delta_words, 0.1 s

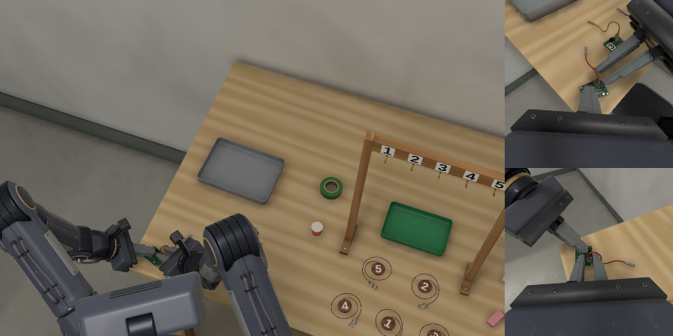R -262 1688 788, -60 63 50, 64 1 76, 15. L -306 1706 804, 64 73 24, 34 0 -94, 0. Camera 2486, -2 85 53, 100 2 0

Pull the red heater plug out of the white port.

R left 7 down 8 away 6 tipaway 0 close 1 L down 9 tipnear 1 tipleft 1 open 1
